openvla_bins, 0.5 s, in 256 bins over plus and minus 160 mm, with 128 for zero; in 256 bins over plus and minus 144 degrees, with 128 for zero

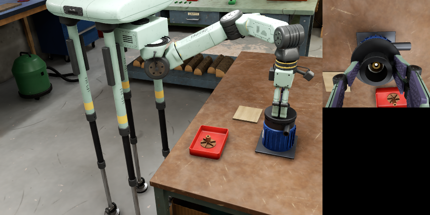R 406 -2 1124, 9 86 50, -44 48 -76, 66. Base. Camera 752, -8 -86 -50

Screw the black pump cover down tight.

128 128 128 123 79 100 139 128 128 128
